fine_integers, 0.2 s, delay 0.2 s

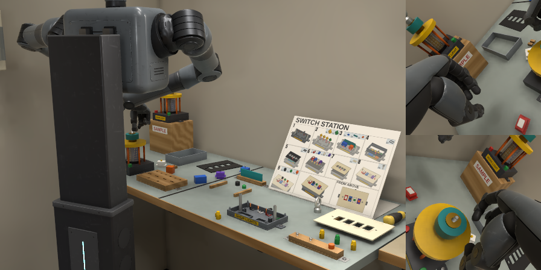R 475 210 182, 0 3 -100, 99 16 1, 24, tips 18 19 107, 27 75 109, 6 43 75, -13 40 67. L 578 404 218, 0 -1 -100, -74 67 -1, 17, tips 16 -30 123, 25 -64 125, 6 -63 124, -13 -40 66. Base. Camera -1152 -834 581, 89 41 -21, 42 -91 -1
47523,20994,18177,-20209,-23833,-339,2391,1781,1860,10747,2651,7455,10867,560,4345,7500,-1308,3995,6655,57841,40445,21798,12751,-28658,148,1658,1631,-3043,12333,2502,-6362,12462,560,-6342,12435,-1311,-4018,6636,0,0,0

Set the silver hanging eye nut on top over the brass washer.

45728,15075,18570,-20540,-23333,-484,2421,1782,1865,10747,2664,7460,10863,560,4354,7436,-1330,3998,6581,57833,40375,21821,12756,-28666,130,1709,1638,-3033,12335,2510,-6355,12464,560,-6387,12510,-1330,-4011,6620,-2,1,-3
